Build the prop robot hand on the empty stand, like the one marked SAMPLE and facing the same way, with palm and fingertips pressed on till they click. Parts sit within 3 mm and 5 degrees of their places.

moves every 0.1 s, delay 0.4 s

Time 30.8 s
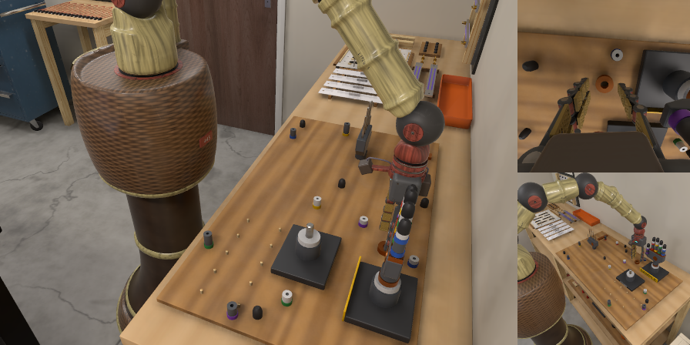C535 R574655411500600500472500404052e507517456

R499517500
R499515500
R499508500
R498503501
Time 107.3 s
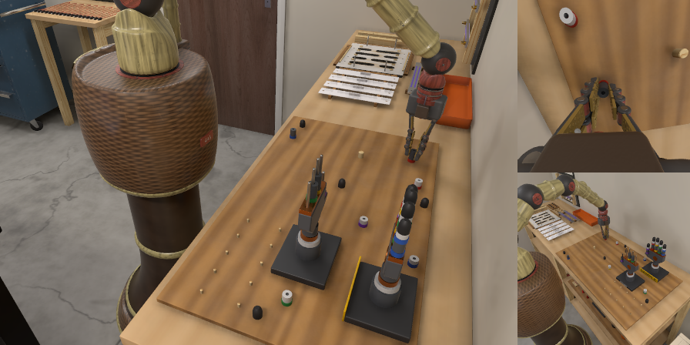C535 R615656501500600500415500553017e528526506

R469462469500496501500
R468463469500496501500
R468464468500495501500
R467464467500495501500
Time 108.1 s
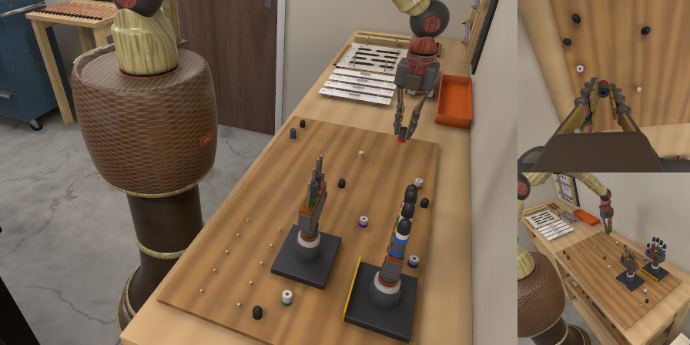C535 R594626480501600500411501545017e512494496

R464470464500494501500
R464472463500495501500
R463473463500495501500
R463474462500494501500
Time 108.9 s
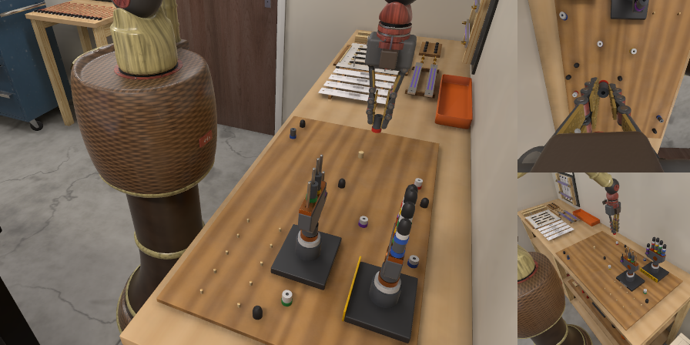C535 R566602451501600500405501531017e489472485

R460485460500496500500
R461488460500497501500
R464492464500497501500
R469495469
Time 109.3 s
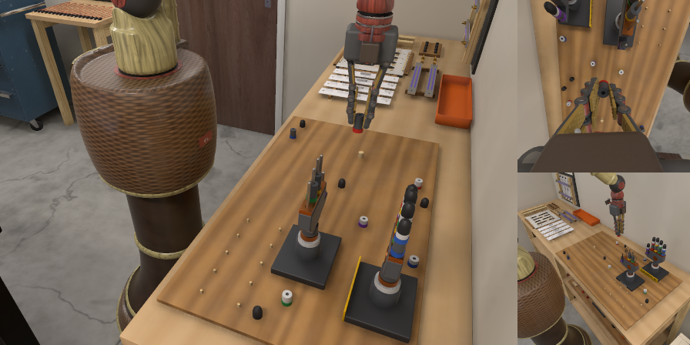C535 R551594435501600500403501524017e478465480

R476498478499498501500
R484499486
R493499494
hold
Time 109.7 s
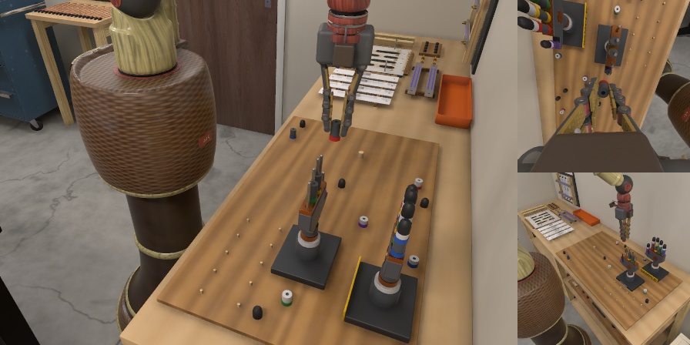C535 R536590420502600501402502519017e469462475

hold
hold
hold
hold
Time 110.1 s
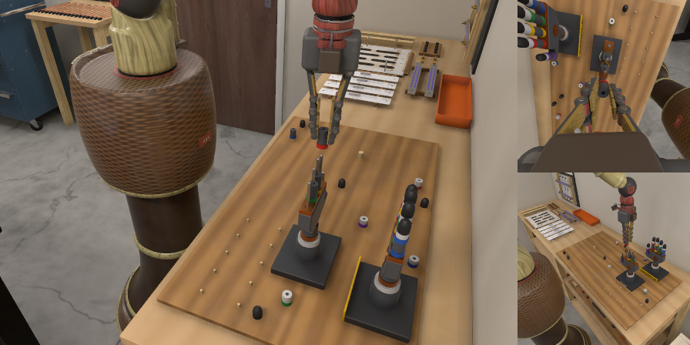C535 R531590414501600500402501518017e466462473

hold
R499499502
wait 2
R499498501
hold
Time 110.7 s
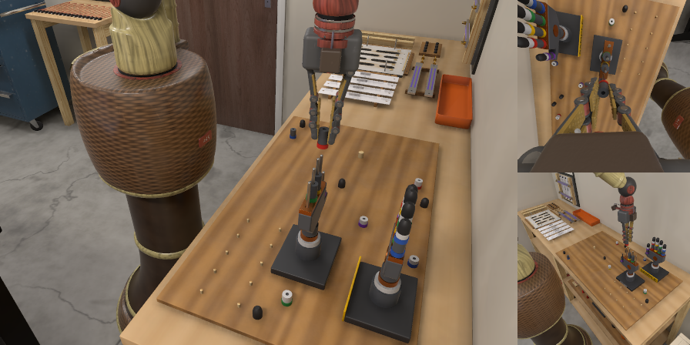C535 R531590414501600500402501518017e466462473

R499501501
R499506501500500499500
R499509501
R498509501
R499506501
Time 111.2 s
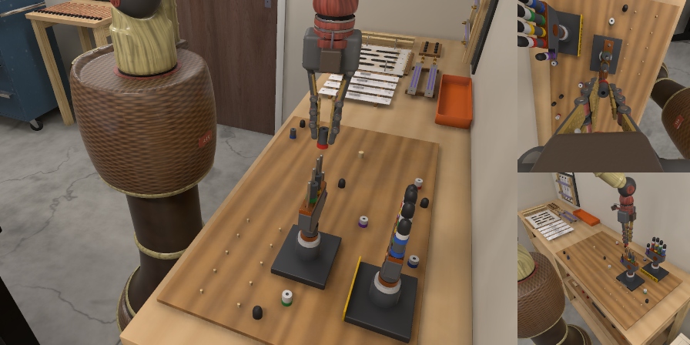C535 R531590414501600500402501518017e466462473

R499505501
R499504501
R499505501
R499503501
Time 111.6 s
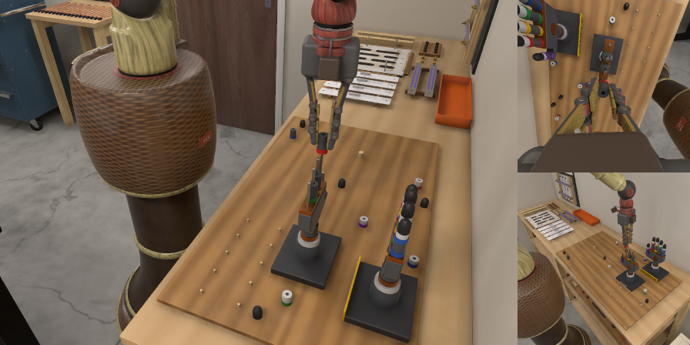C535 R531594415501600500402501518017e467463472

R499501501
hold
hold
hold
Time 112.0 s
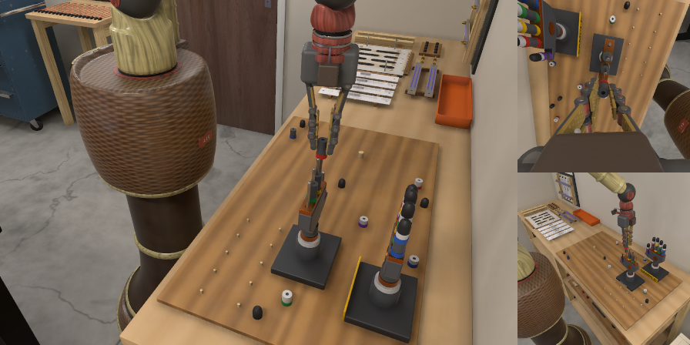C535 R531596415501600500402501518017e468464471

R499506501
R499514501
R499522501
R499525501
R499525501
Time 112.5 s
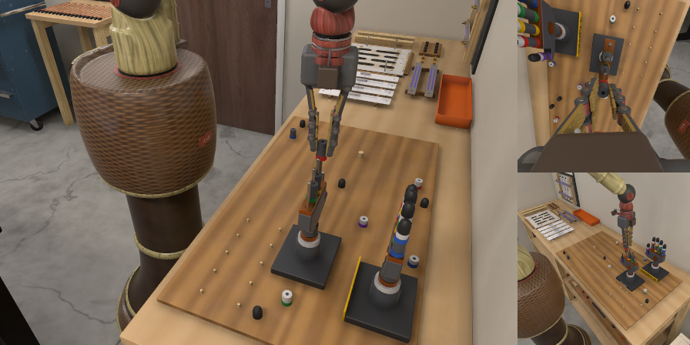C535 R531597415502600500402502518017e468464471

R499521501
R499515501
R499508501500500500512
hold
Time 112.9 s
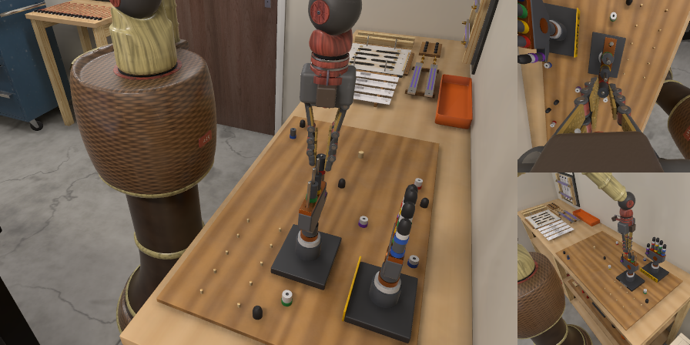C535 R531607414501600500402501518017e471468468

R499500501
hold
hold
hold
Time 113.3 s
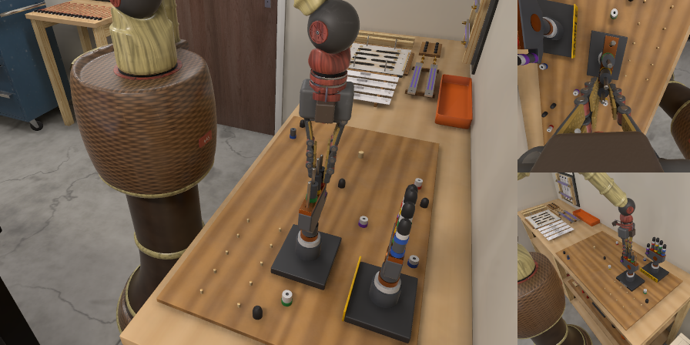C535 R531613414501600500402501518017e474471466

hold
hold
R499487501
R499475503500500500505
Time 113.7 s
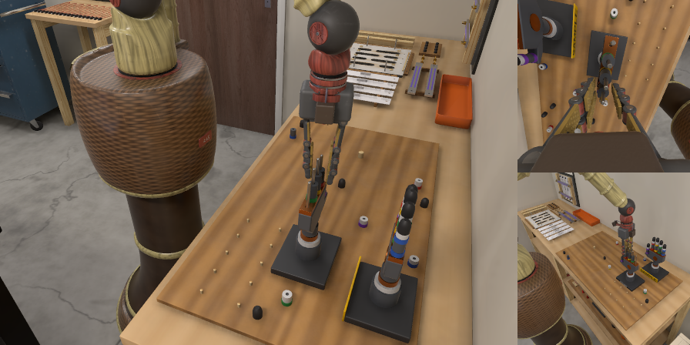C535 R531613414501600500402501518029e474472466

R503465514
R506467530500501500500
R510476545500502500500
R510488554500503500500
R509498558500504500500
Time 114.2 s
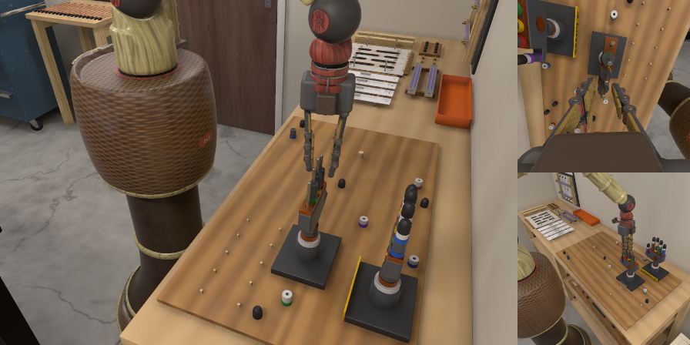C535 R531607415501600500402501518029e472469467

R507504558501504500500
R504508557501504500500
R503510556501505500500
R501513556501505500500
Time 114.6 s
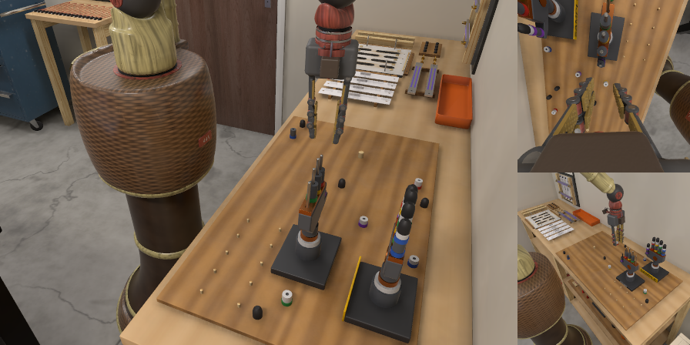C535 R535599433501600499402502521034e469462478

R500515556501505500500
R498517555501505500500
R497518554501505500500
R496520553501505499500
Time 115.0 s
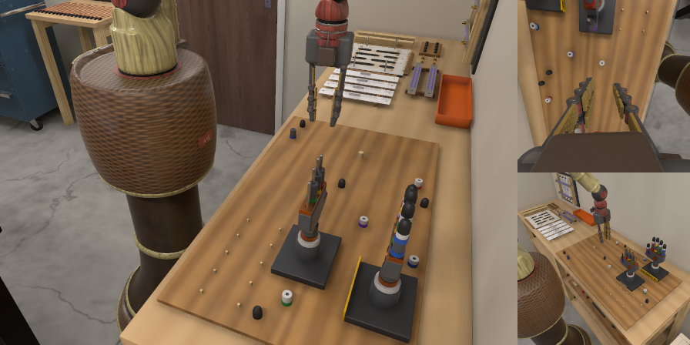C535 R537603457501600499404501528034e469460489

R495522553501506499500
R494523553501506500500
R494524552501505500500
R493526551502505500500
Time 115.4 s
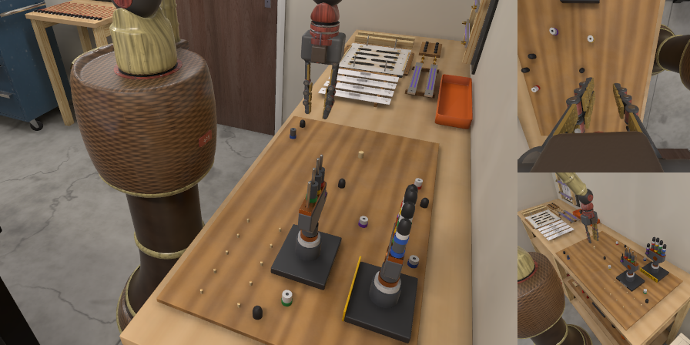C535 R536611480500600499406501534034e471461497

R492527550502505499500
R491528549501505499500
R490530548501505500500
R489532547501504500500
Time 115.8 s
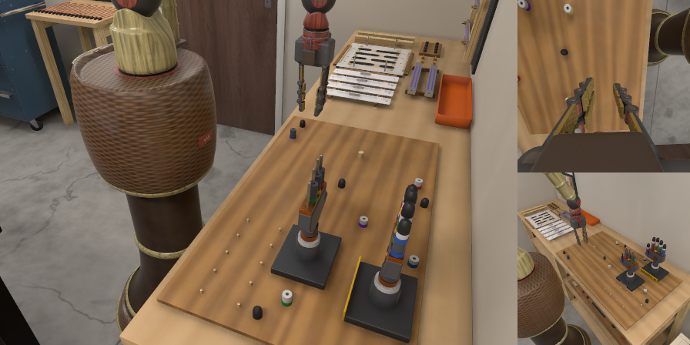C535 R534621501500600498409501541034e476464506

R490534544501504500500
R491533538501503499500
R492531530502502499500
R493525519
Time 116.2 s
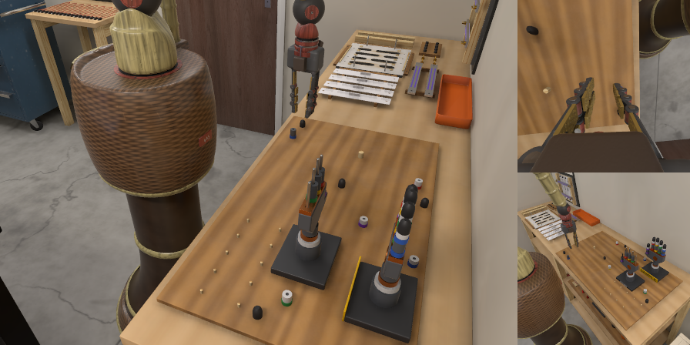C535 R531633521500600499412500548034e482470517

R496517509501501500500
R498508502
hold
hold
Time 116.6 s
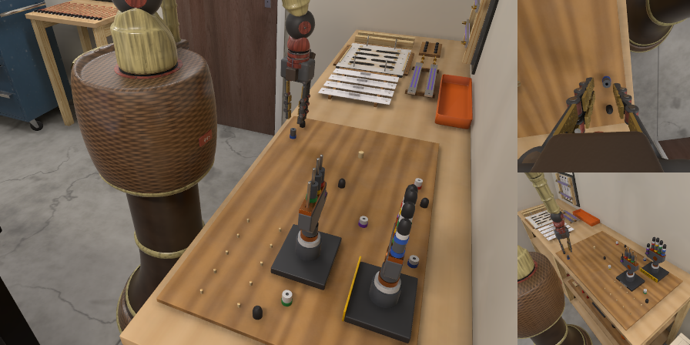C535 R527647536500600499414500551034e489479527

hold
hold
hold
hold
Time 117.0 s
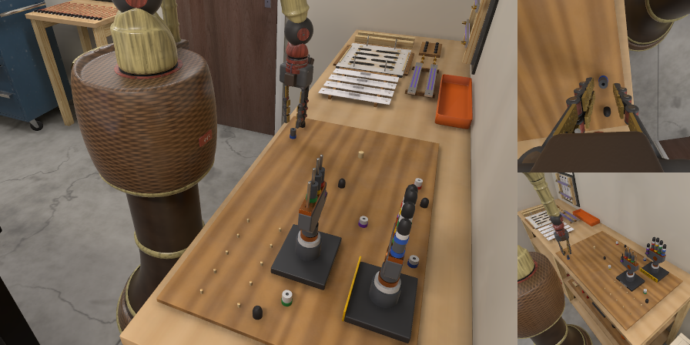C535 R527650537500600499414500551034e492483529

R499499499
hold
R499498499
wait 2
R498506499
R498514499
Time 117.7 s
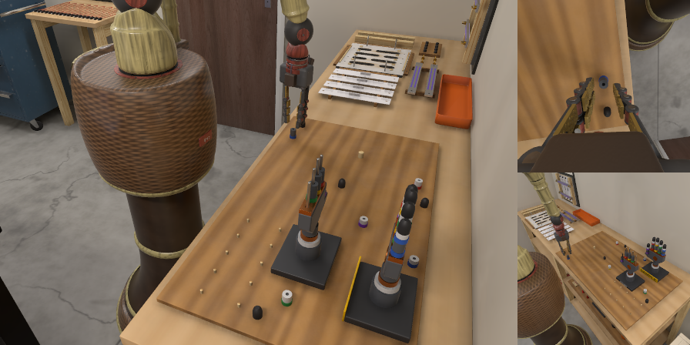C535 R527650537500600500414500551034e492483529

R498519499
R500518500
R499514500
R498509500
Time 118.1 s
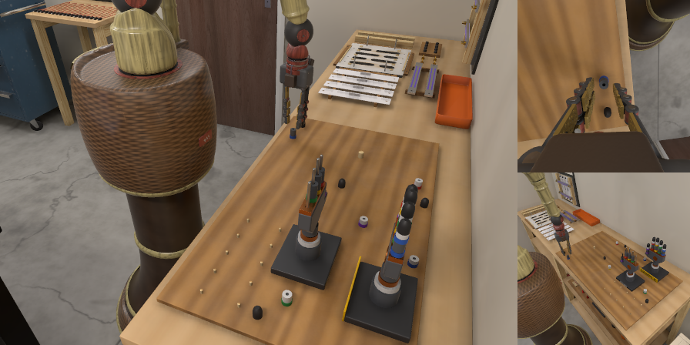C535 R527652537500600500414500551034e492484529

R498503499
R498500499
hold
R499498500500500499480
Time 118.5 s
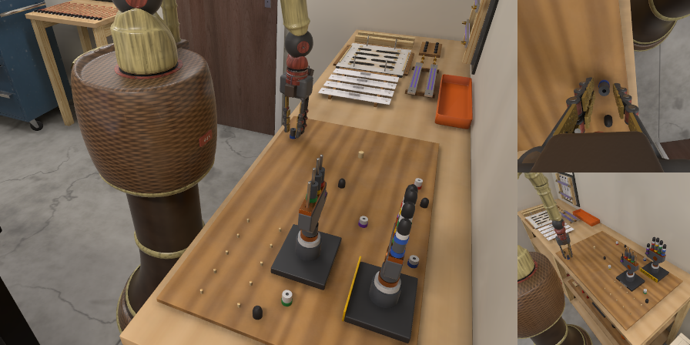C535 R527659537499600500414500551034e497490530

R499498500
hold
hold
hold
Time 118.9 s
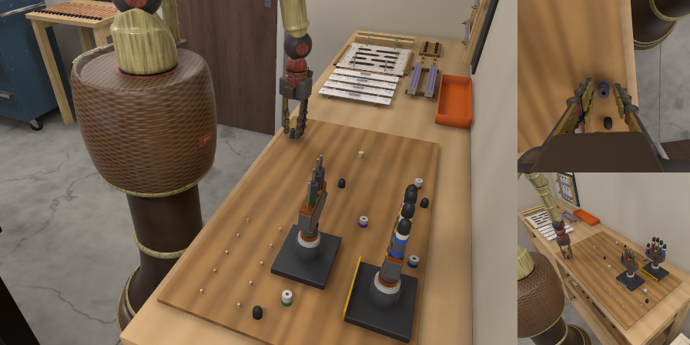C535 R527660537500600500414500551034e498491530

hold
hold
hold
hold
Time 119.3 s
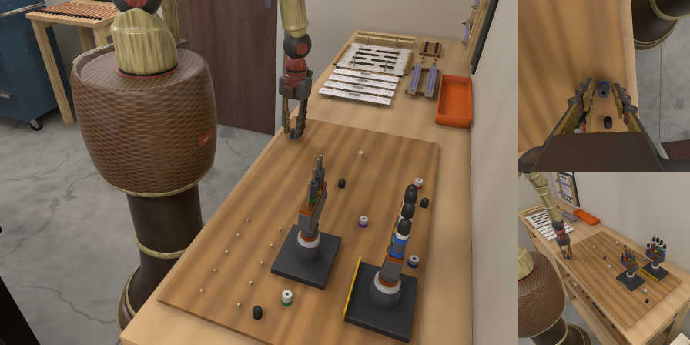C535 R527660537500600500414501551029e497491530

hold
R499489496
R498479490
R497470478
R495467467
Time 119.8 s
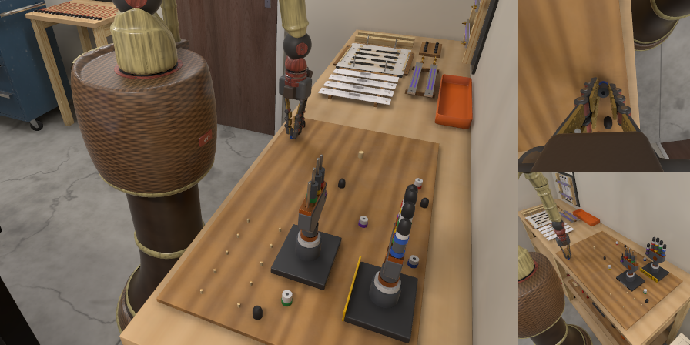C535 R527660537500600500414501551017e497491530

R496464459
R497464456500501501500
R497464455
R497465455
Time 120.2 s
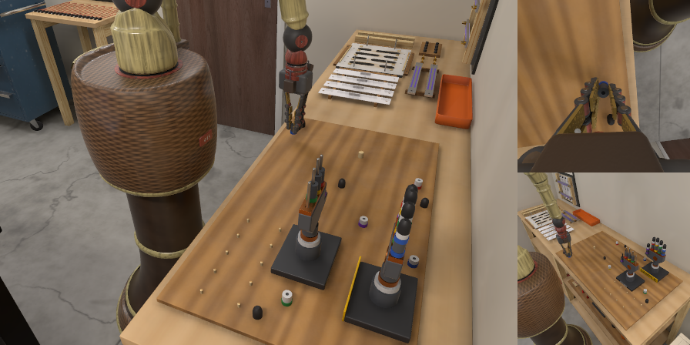C535 R526652531501600500414501551017e494485527

R497465455499501500500
R496465454
R497466453
R497467453
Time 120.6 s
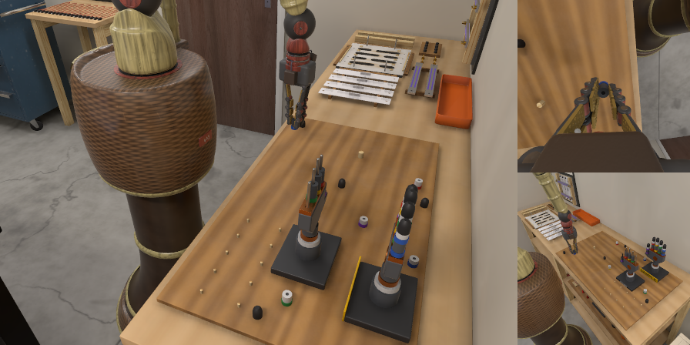C535 R526638513500600501415500552017e485474514

R498468453499501501500
R498468452
R498468451499501500500
R497469451499501500500
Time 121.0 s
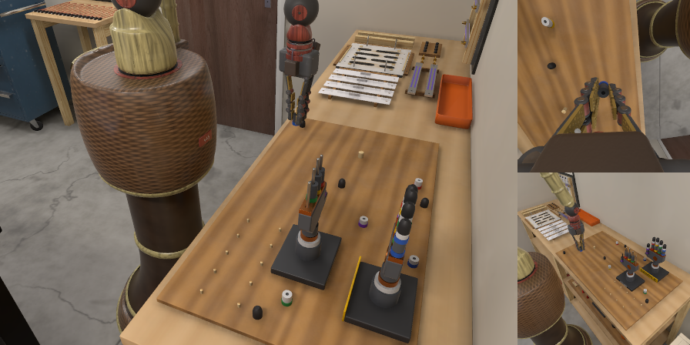C535 R525624495501600501415500553017e475465504

R497470450
R497472450499501501500
R498473448
R497474448499501501500
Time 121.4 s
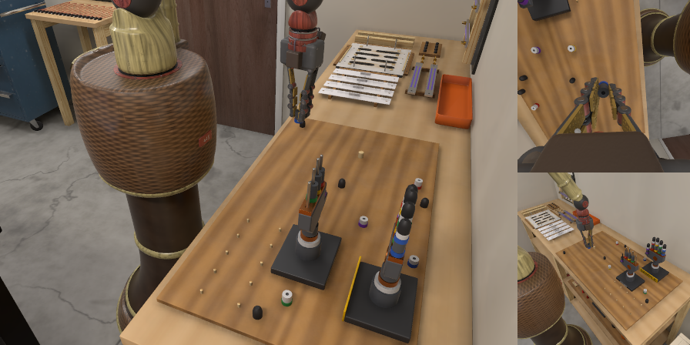C535 R525612476501600501416501554017e466459497

R497476447
R497477447499501500500
R496479447
R496481446
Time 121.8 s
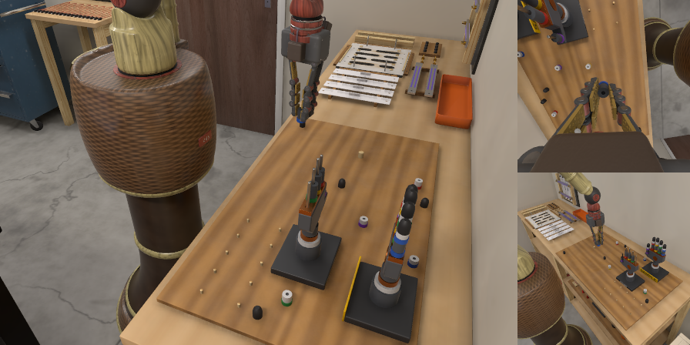C535 R524601455501600501417500555017e461456491

R496484445
R496488444
R496494445
R497500446
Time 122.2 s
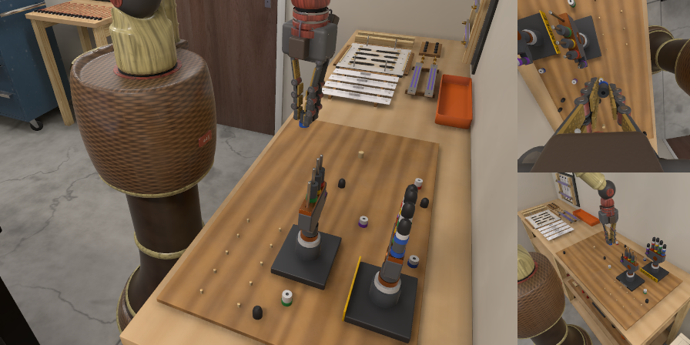C535 R524592434501600501417501556017e460456484

R499508453
R500514462
R500515476
R501511488
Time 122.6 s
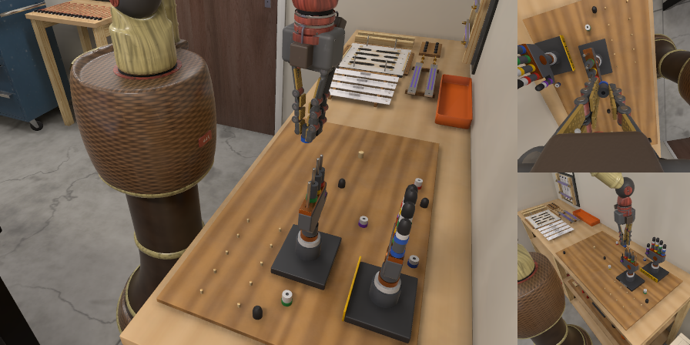C535 R523588411501600501417500556017e461459474

R500505497
hold
hold
hold
